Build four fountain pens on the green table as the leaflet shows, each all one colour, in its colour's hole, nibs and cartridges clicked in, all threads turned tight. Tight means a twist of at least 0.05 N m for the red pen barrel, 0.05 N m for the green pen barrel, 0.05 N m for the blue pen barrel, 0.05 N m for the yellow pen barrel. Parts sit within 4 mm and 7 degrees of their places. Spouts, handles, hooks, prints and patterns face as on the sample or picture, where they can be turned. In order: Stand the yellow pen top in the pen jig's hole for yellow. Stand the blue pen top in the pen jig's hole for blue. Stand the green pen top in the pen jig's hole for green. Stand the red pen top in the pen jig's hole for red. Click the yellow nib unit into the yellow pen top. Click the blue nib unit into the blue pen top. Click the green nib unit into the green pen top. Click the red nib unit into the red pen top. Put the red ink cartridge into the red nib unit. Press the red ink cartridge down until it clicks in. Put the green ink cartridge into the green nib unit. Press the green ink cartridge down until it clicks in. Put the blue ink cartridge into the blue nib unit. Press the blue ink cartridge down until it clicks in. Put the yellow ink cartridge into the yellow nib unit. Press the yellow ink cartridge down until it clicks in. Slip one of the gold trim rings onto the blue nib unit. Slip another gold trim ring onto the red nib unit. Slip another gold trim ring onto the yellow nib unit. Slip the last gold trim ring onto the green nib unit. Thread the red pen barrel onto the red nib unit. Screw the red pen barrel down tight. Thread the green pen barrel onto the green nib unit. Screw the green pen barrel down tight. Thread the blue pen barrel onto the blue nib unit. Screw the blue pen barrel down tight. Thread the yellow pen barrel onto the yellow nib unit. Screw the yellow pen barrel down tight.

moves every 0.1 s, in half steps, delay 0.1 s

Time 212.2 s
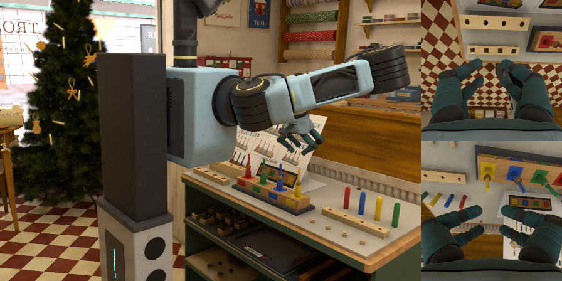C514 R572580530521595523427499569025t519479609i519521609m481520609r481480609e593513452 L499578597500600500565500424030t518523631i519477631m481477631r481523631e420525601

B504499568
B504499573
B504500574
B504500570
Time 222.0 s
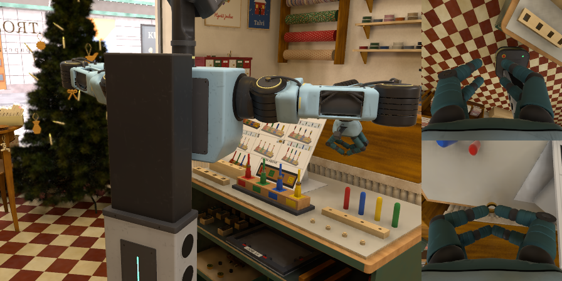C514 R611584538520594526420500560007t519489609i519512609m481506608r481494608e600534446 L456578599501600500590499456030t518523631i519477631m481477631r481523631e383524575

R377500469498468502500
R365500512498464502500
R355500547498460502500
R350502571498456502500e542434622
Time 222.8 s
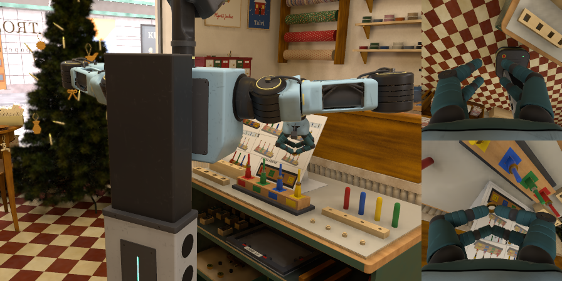C514 R566584548508595531402502522007t519489609i519512609m481506608r481494608e605521473 L456578599500600500590500456030t518523631i519477631m481477631r481523631e383525575

R395504551501470504500e482460617
R430510532501480504500
R461514516
R483516506
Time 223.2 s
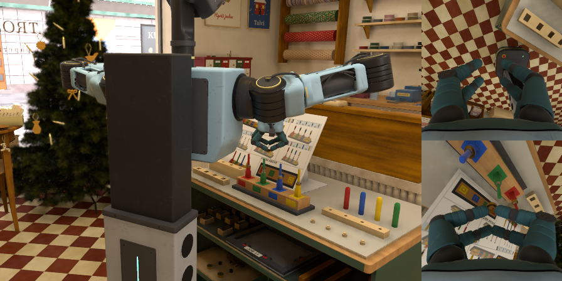C514 R550585556502595531400501506007t519489609i519512609m481506608r481494608e603515489 L455578599501600500590499456030t518523631i519477631m481477631r481523631e383524575

R494512501i500497497m500499499r500502499
R498508500500498500500t500501500i500498498m500499500r500501500
hold
hold
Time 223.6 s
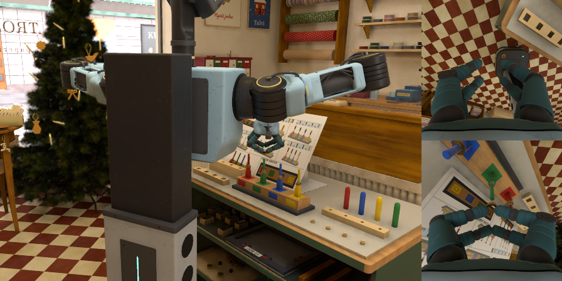C514 R548587557501595531400500504007t519489609i519512609m481507608r481493608e603516490 L456578599501600500590499456030t518523631i519477631m481477631r481523631e383524574

R498500498t500502499
hold
hold
hold
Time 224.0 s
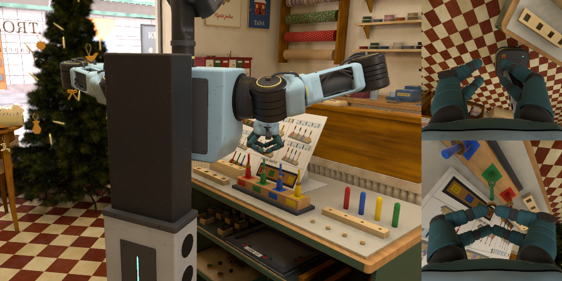C514 R548587557502595531400500504007t519489609i519512608m481507609r481493609e602516490 L455578599501600500590499456030t518523631i519477631m481477631r481523631e383524575

R499508496
R499518496
R499528494
R499532496
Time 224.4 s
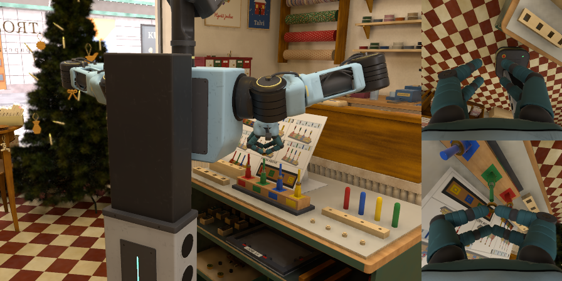C514 R548589557502595531400500504007t519489609i519512608m481507609r481493609e603517491 L455578599501600500590499456030t518523631i519477631m481477631r481523631e383524575

R499536496
R500538498
R500538498
R500538498
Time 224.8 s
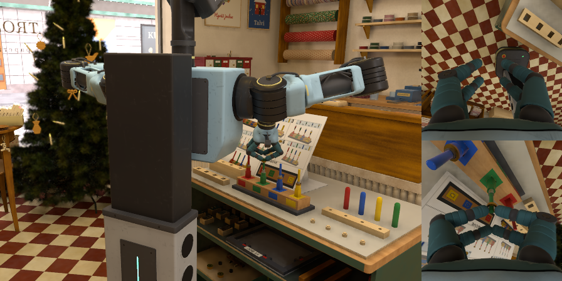C514 R548595556502595531400500504007t519489609i519512608m481507609r481493609e603520493 L456578599501600500590499456030t518523631i519477631m481477631r481523631e383524575

R498534498
R499530496
R500520498
hold
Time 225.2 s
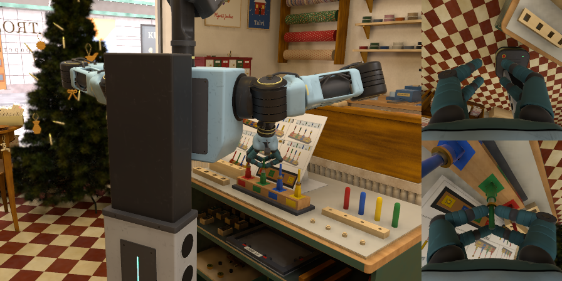C514 R548601556502595531400500504007t519489609i519512608m481507609r481493609e603522494 L456578599501600500590499456030t518523631i519477631m481477631r481523631e383524575

hold
R500506498
Ri500496499m500498498r500502498
Rm500497498r500503498
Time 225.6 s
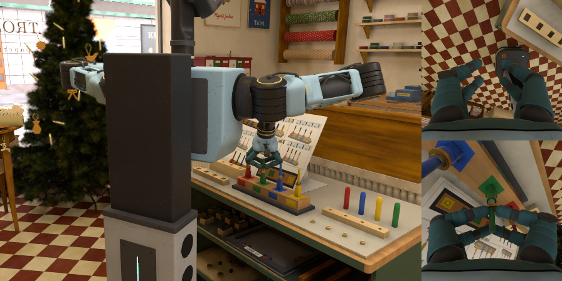C514 R548601556502595531400500504007t519490608i519513608m481507609r481493609e603522494 L455578599501600500590499456030t518523631i519477631m481477631r481523631e383524575

R500504498t500502500i500495498
R502500498r500503498
R503498496
hold
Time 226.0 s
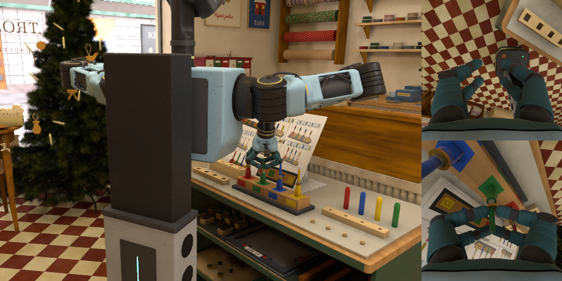C514 R548601556502595531400500504007t519490608i519513608m481506608r481494608e603522494 L455578599501600500590499456030t518523631i519477631m481477631r481523631e383524575

R503500494
hold
R501504494
R501506494
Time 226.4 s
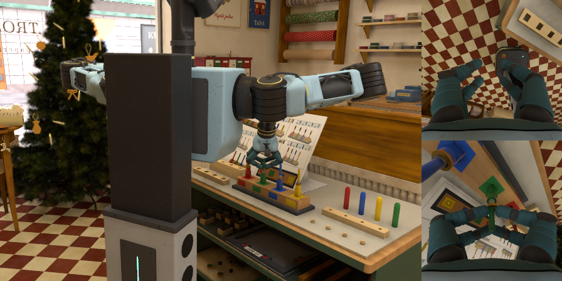C514 R548601556501595531400500504007t519489609i519512609m481506608r481494608e603523493 L455578599501600500590499456030t518523631i519477631m481477631r481523631e383524575

R501508496
R501510496
hold
hold
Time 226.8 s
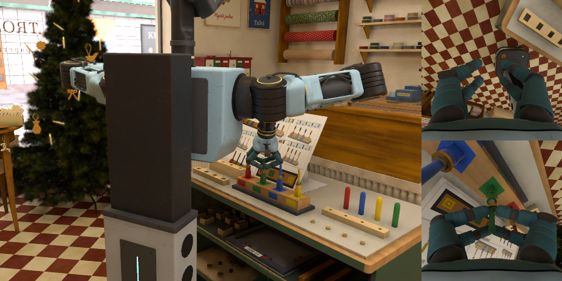C514 R548601556502595531400500504007t519490608i519513609m481506608r481494608e603523493 L455578599501600500590499456030t518523631i519477631m481477631r481523631e383524575

R502506498
Rt500501500
Ri500497498m500499499r500501499
hold
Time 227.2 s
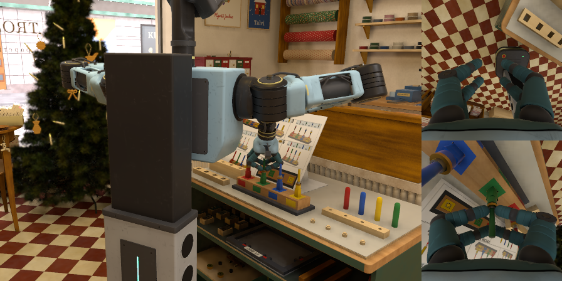C514 R548602556501595531400500504006t519489609i519512609m481506608r481494608e603523493 L456578599501600500590499456030t518523631i519477631m481477631r481523631e383524575

R498500498
R498502500
R498506500
R500508500
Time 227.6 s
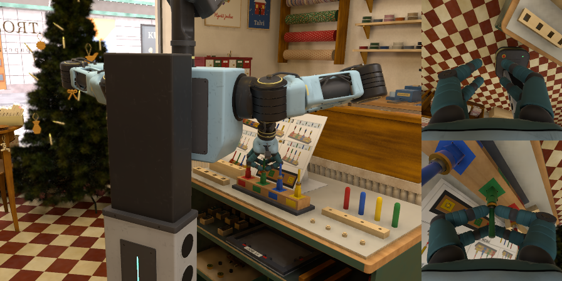C514 R548603556501595531400500504006t519489609i519512609m481507608r481493608e603523494 L456578599501600500590499456030t518523631i519477631m481477631r481523631e383524574

R500508498
hold
hold
hold
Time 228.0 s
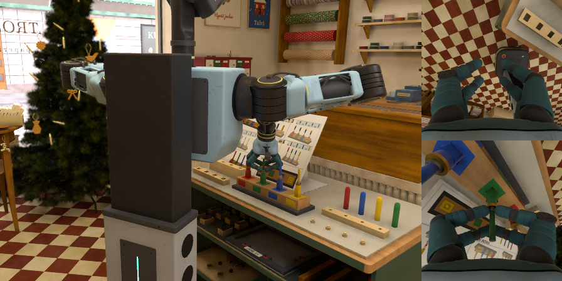C514 R548604556502595531400500504006t519489609i519512609m481507608r481493608e603524494 L455578599501600500590499456030t518523631i519477631m481477631r481523631e383524575

Rt500501500i500499500m500499500r500501500
Rt500500501i500500501m500500501r500500501
Rt500498500i500502500m500502500r500498500
Rt500495500i500505500m500504500r500496500
Rt500488500i500511500m500513500r500487500
Rt500488500i500512500m500514500r500486500
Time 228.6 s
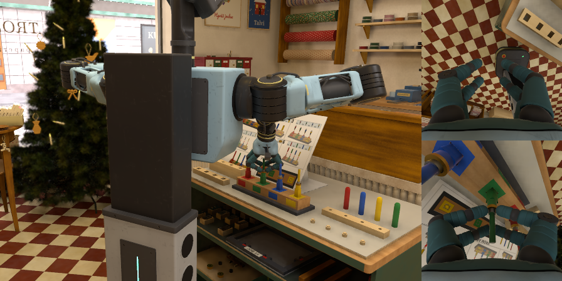C514 R548604556501595531400500504016t519484609i519516609m481511609r481489609e603524494 L456578599501600500590499456030t518523631i519477631m481477631r481523631e383524575

Rt500492500i500507500m500512500r500488500
Rt500497500
hold
hold
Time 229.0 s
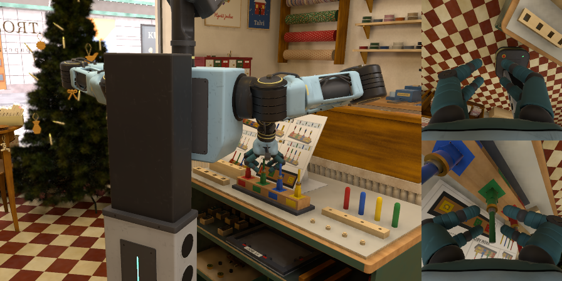C514 R548604556501595531400500504031t519476609i519523609m481523609r481477609e603524494 L456578599501600500590499456030t518523631i519477631m481477631r481523631e383524575

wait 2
R500494498
R500482498
R498462498
R498438498
R498418498
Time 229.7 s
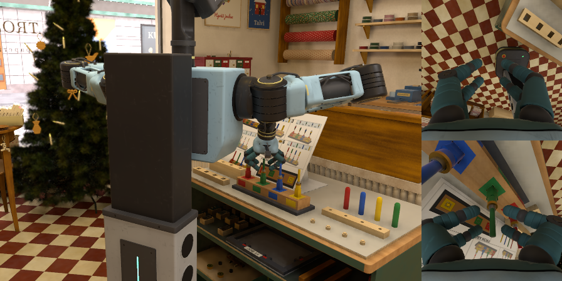C514 R548600556501595531400500504031t519476609i519523609m481523609r481477609e603522492 L456578599501600500590499456030t518523631i519477631m481477631r481523631e383524575

R500408498
R500416498e499464478
R500436498
R498460498
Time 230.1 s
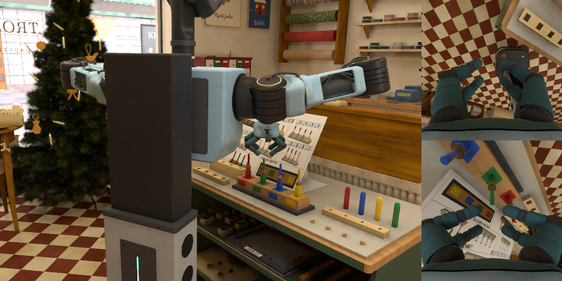C514 R548586556501595532400500504031t519476609i519523609m481523609r481477609e603517489 L456578599501600500590499456030t518523631i519477631m481477631r481523631e383524575

R500480498
R500492498
hold
hold
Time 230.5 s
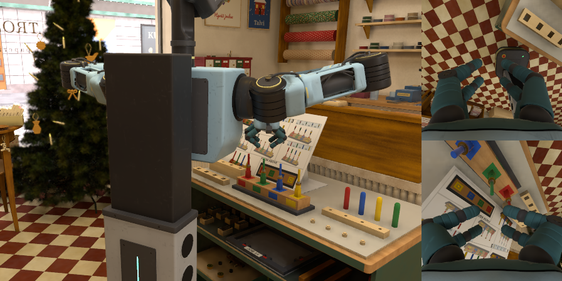C514 R548582556502595531400500504031t519476609i519523609m481523609r481477609e603516488 L456578599501600500590499456030t518523631i519477631m481477631r481523631e383524575

hold
Rt500495507i500505507m500505507r500495507
Rt500483517i500518518m500518518r500482518
Rt500469520i500533521m500533521r500467521
Rt500466515i500533516m500534516r500466516
Ri500528506m500528506r500472506
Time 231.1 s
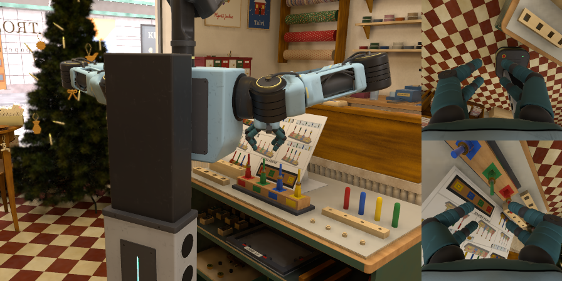C514 R548582556502595531400500504075t519453628i519545628m481545628r481455628e603516488 L456578599501600500590499456030t518523631i519477631m481477631r481523631e383524575

Rt500487501
hold
hold
R498498498500488500500t500505499i500493500m500493500r500507500
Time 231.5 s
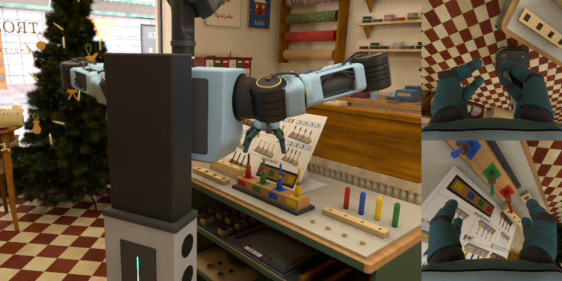C514 R548582556502595531400500504112t519434631i519566631m481566631r481434631e603516488 L456578599501600500590499456030t518523631i519477631m481477631r481523631e383524575

R496498499498470500500t500512500i500487501m500487501r500513501
R492498499494440499500i500487500m500487500r500513500
R490498497490414499500t500512500i500488500m500488500r500512500
R488498496488392496500t500511500i500489500m500489500r500511500e499504504
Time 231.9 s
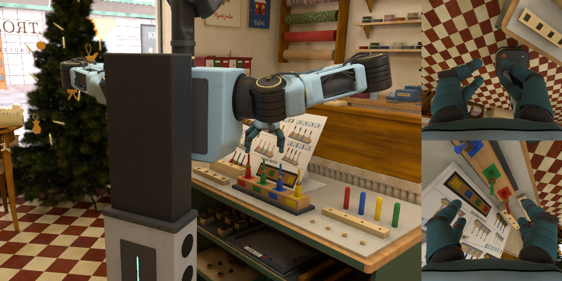C514 R547582556496596529401501483093t519445631i519554631m481554631r481446631e603517487 L455578599501600500590499456030t518523631i519477631m481477631r481523631e383524575

R487498494487382494500t500511500i500488500m500488500r500511500
R485498490489376490500t500511500i500488500m500488500r500511500
R486496488490374488500t500511500i500489500m500489500r500511500
R488496484494374487500t500511500i500488500m500489500r500511500
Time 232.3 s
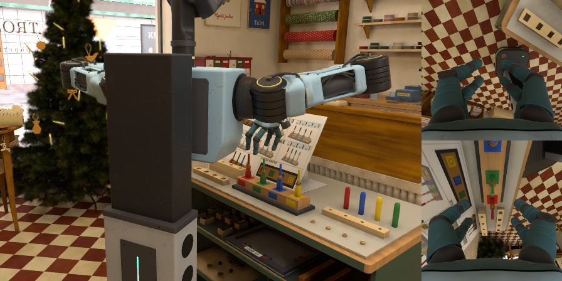C514 R545582555484598514434500425066t519459631i519541631m481541631r481458631e603517490 L456578599501600500590499456030t518523631i519477631m481477631r481523631e383524575

R491496482496374487500t500512500i500488500m500488500r500511500e488496537
R495498481498376486500t500512500i500488500m500488500r500512500e489496533
R499498480500376486500t500502499i500497499m500497499r500503499e490494527
R501498480502374484500t500506498i500491498m500491498r500509498e493496521
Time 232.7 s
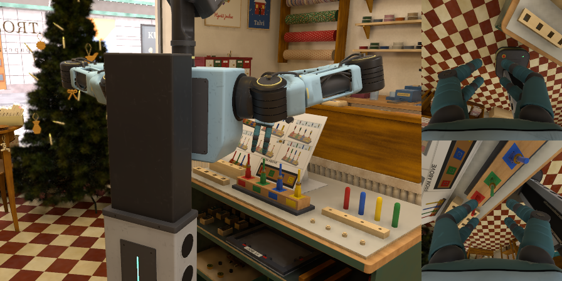C514 R543582552487599501501501400039t519473631i519528631m481528631r481471632e601517496 L456578599501600500590499456030t518523631i519477631m481477631r481523631e383524575

R505498481504374486500t500502500i500498500m500498500r500502500e494498515
R507498481508378487500t500506499i500493499m500493499r500507499e497498506
R511498483508388489500t500501501i500499501m500499501r500502501
R510498487509410493500t500502499i500496499m500495499r500505499
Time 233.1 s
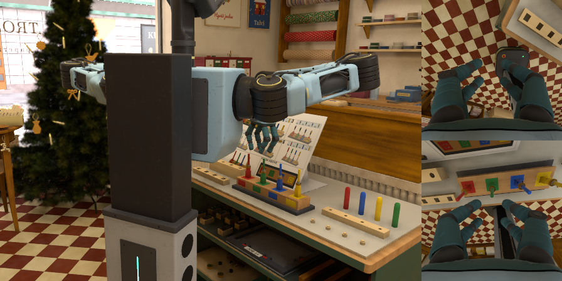C514 R544581549497600497567500426030t519477630i519523630m481523630r481476631e601516497 L455578599501600500590499456030t518523631i519477631m481477631r481523631e383524574

R507498491507436495500t500499501i500501501m500501501r500500501
R503500494504464499500
hold
Ri500501500r500499500
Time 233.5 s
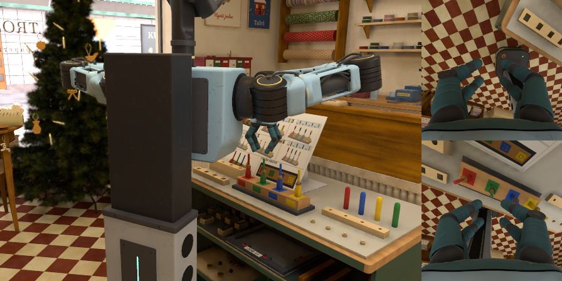C514 R546581548500600500589500454031t519476631i519523631m481523631r481477631e601517496 L456578599501600500590499456030t518523631i519477631m481477631r481523631e383524575

R500498498m500501500
R500498498500500500500
hold
B500500496
B499500485
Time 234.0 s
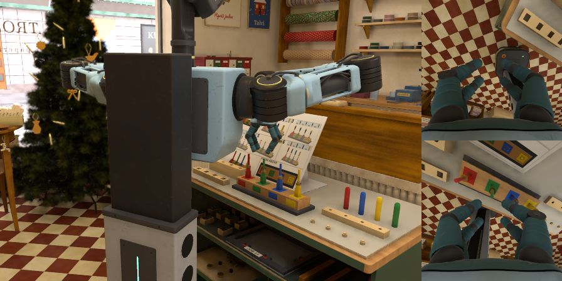C514 R546581547500600500589500455032t519476631i519524631m481524631r481476631e601517495 L456578599501600500589499455030t518523631i519477631m481477631r481523631e383524575

B498500470
R503500496 B498500454
B497501441
R503500496 B497501432
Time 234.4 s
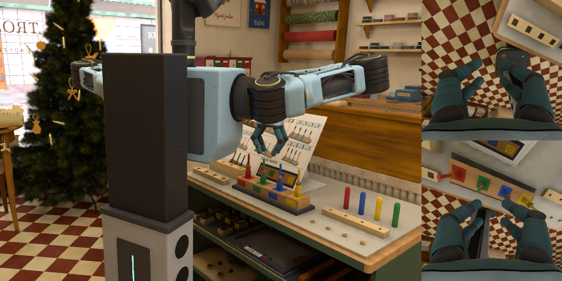C514 R551581540500600500585500447032t519476631i519524631m481524631r481476631e601517486 L466578600501600500585499447030t518523631i519477631m481477631r481523631e390524581

B496501427
B497500426
B496500429
B497500436
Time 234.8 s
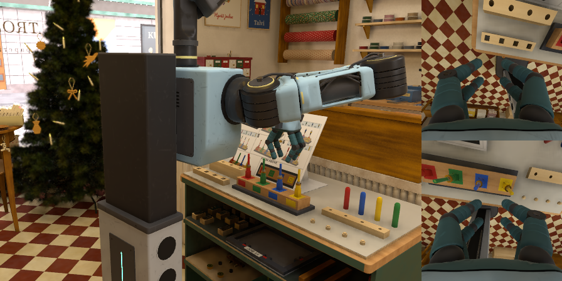C514 R561581520500600500570500429032t519476631i519524631m481524631r481476631e596517453 L492578598500600499570499429030t518523631i519477631m481477631r481523631e416524599

B497501447
B498501461
B499500476
hold
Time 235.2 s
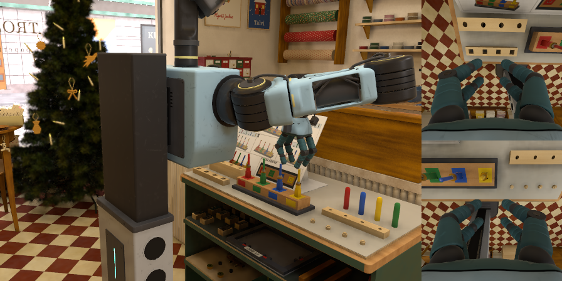C514 R564581509500600500561501421032t519476631i519524631m481524631r481476631e592517439 L505578595500600500561500421030t518523631i519477631m481477631r481523631e428524604

hold
hold
hold
hold
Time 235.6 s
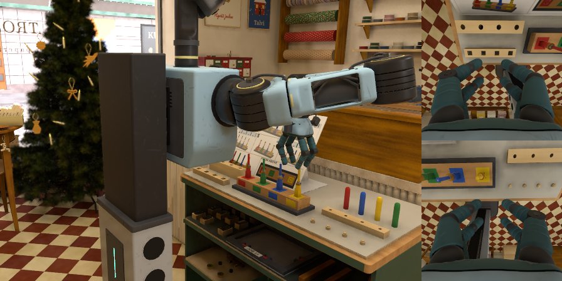C514 R564581509500600500561500420032t519476631i519524631m481524631r481476631e591517437 L506578595500600499561499421030t518523631i519477631m481477631r481523631e430524604

hold
hold
R510500501500502500500
R523502506500506500500
R547504513500512500500
